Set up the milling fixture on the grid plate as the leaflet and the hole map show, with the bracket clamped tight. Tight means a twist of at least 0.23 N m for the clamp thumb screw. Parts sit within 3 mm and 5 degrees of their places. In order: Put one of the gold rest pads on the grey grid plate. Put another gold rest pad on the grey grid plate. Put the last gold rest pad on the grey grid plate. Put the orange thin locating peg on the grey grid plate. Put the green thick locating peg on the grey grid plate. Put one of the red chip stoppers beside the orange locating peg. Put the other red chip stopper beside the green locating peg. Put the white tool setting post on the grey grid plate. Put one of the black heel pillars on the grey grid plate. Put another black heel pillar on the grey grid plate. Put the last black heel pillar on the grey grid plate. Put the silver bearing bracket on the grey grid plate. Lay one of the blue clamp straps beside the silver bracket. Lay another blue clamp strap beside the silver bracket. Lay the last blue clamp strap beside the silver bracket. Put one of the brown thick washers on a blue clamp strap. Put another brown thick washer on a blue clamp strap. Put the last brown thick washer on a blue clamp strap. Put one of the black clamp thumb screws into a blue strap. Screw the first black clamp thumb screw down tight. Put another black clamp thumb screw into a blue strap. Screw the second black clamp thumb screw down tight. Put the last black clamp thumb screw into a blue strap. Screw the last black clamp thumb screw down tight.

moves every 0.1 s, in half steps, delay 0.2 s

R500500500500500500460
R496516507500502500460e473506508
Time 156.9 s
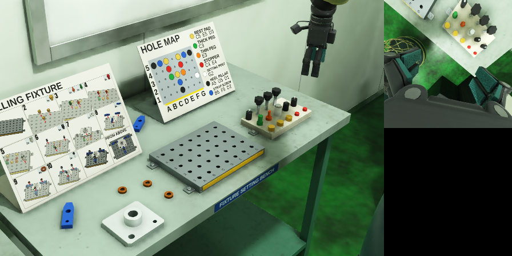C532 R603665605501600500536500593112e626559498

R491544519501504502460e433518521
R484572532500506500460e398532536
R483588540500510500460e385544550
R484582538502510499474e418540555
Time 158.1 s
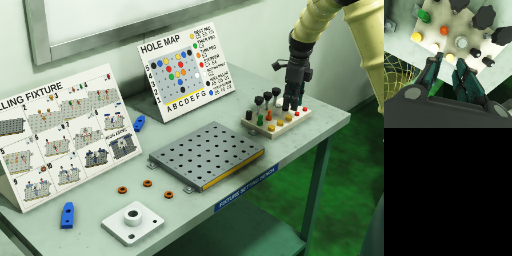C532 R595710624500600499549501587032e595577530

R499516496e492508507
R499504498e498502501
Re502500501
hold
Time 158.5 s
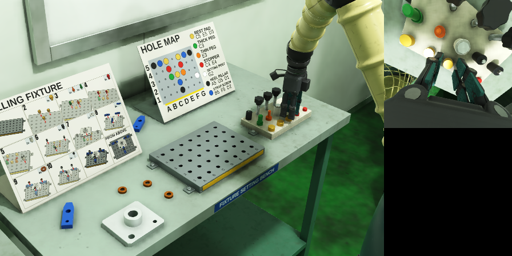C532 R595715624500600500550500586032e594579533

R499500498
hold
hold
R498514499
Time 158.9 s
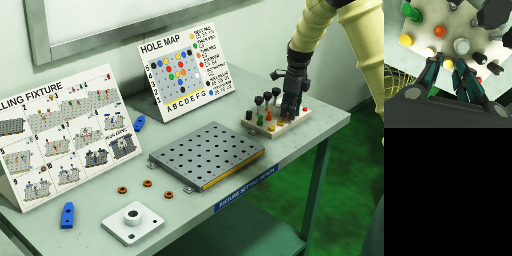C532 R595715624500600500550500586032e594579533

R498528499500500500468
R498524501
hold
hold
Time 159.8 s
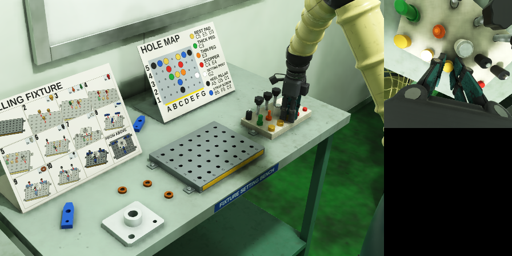C532 R595719624500600500550500586020e594580535

R476434490e489486453
R451444481
R425462472
R410478468
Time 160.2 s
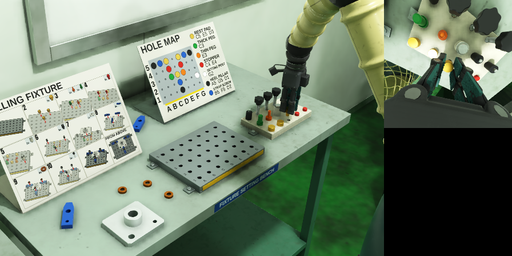C532 R592707623500600500550500586020e592577525

R405490465
R402498464e452518458
R402498464
R402498464
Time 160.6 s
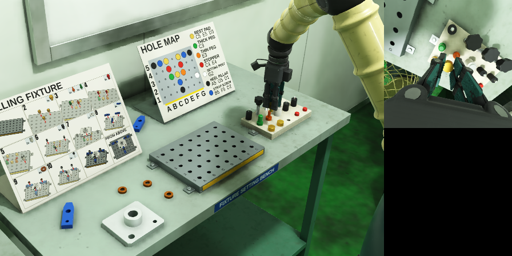C532 R575703617500600500550500586020e586578517

R404498463
R404500463e459522466
R402500464e458524464
R402500464e461526467
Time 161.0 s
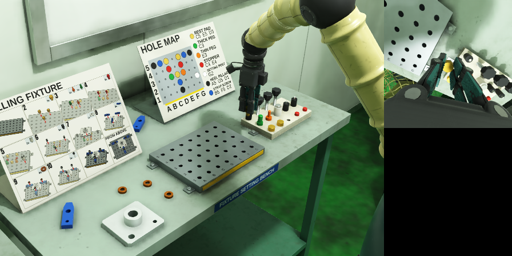C532 R552703608501600500550500586020e574584506

R405500465e464526471
R405502465e466526475
R407510467e465528479
R423522470e469528486
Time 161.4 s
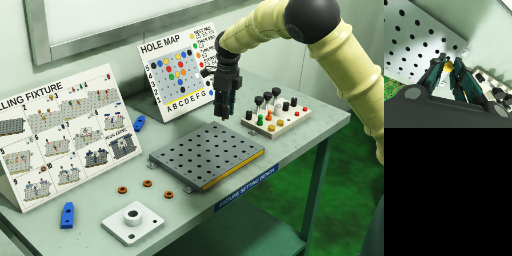C532 R533704601501600500550500586020e567588500

R446532478e474526495
R472538489e481520506
R491538496e487514512
R500526500e493508510
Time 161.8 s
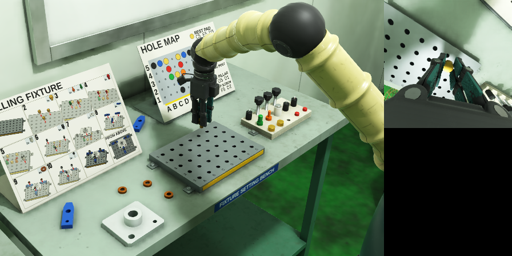C532 R517708594501600500550499586020e560595497

R502512501
R502504499
hold
hold
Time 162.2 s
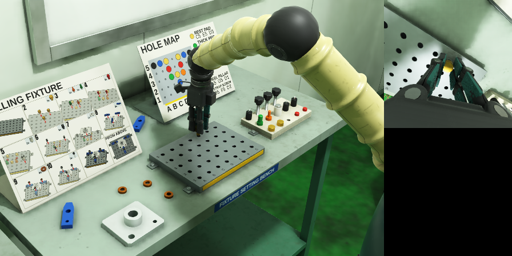C532 R515714594500600500550500586020e558597498

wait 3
R500500500
R503500503
R503502503
R502506501
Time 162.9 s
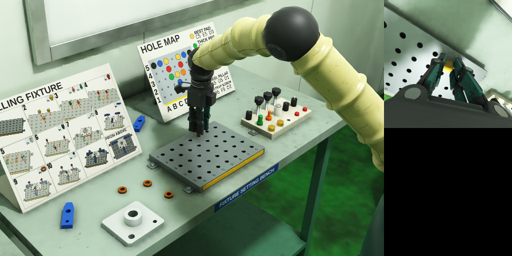C532 R515714594500600500550500586020e558597499

R500508500
R500510500
R500510500
R500508500
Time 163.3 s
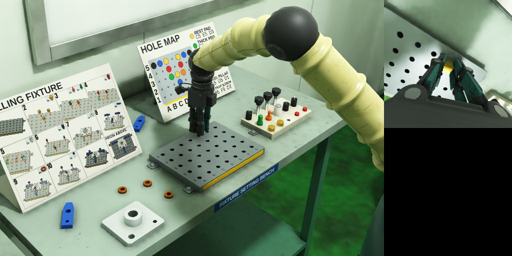C532 R516716595500600500550500586020e558597500

R500508500
R500508500
R500508500
R500508500
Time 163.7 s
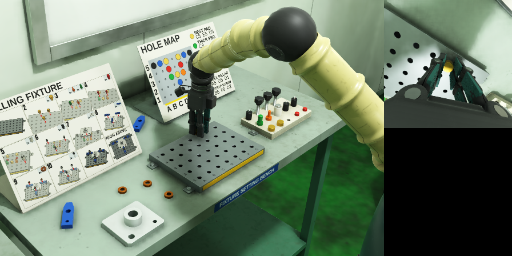C532 R516718595500600500550500586020e557598500

R500506500
hold
hold
R500504500500500500514
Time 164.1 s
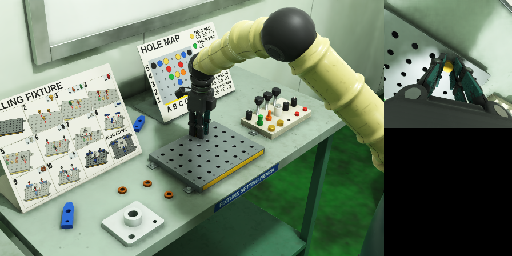C532 R516719595500600500550500586020e557598501

R500502500500500500508
hold
R499496498
R499494498
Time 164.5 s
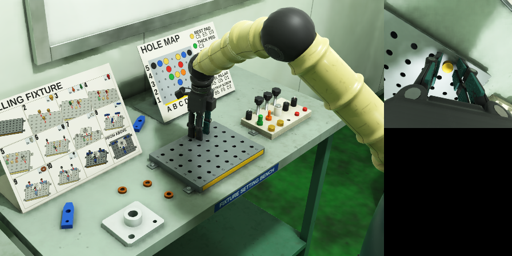C532 R516720595500600500550500586028e557598501

R502488499500498500500
R509470502500490500500e512488492
R522452504500482500500
R547450511500472500500
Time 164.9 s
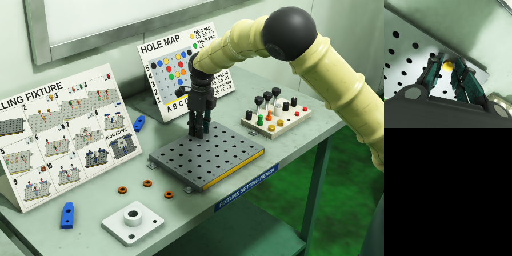C532 R516718595500600500549500587028e557598501

R573460521500466500505
R591476526499462498500
R597488526499462498500e561456537
R597494526500462500500e561460539
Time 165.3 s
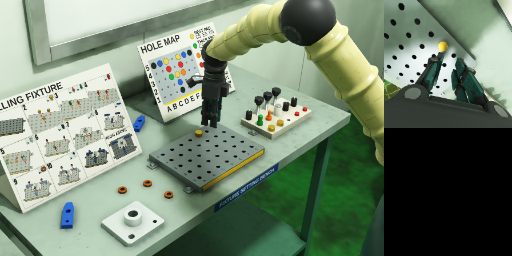C532 R528708598500600500529500596028e566590503

R598498528502462499500
R598498528502462499500
R598496528499462498500
R600496527499462498500
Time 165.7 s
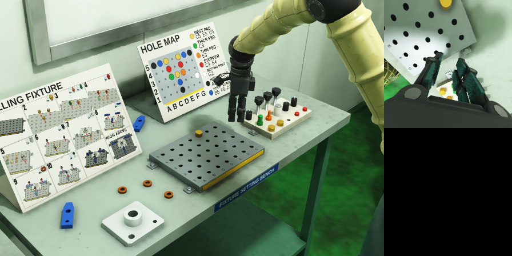C532 R549707604500600500500500600033e581580511

R598498528502462499500e574474541
R597500526502462499500
R595502525501464498500
R583510522499468498500
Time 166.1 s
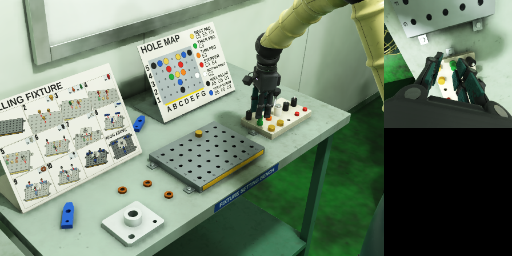C532 R570707611499600500472500596033e598573522

R565520517499474498500
R534530511501484498500
R509536504502494499500e494512523
R499526498
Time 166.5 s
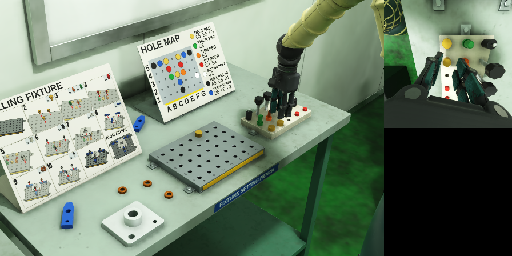C532 R586710615500600500451500587033e614570531

R499512498
hold
hold
hold
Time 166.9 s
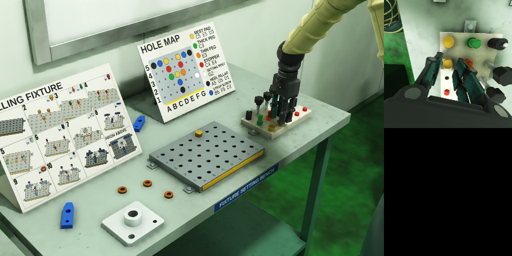C532 R586715615500600500450500587033e613572535

hold
hold
hold
R499498498
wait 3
R500516500
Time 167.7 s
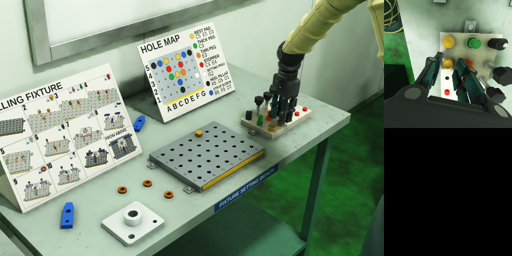C532 R586715615500600500450500587033e613572534

R500530500500500500467
R500526500
hold
hold
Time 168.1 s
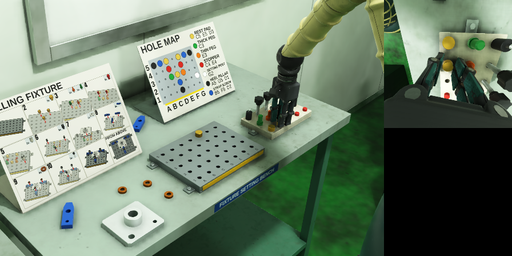C532 R586719615500600500450500587020e612573537

hold
hold
R499482498
R499460498
R496448495
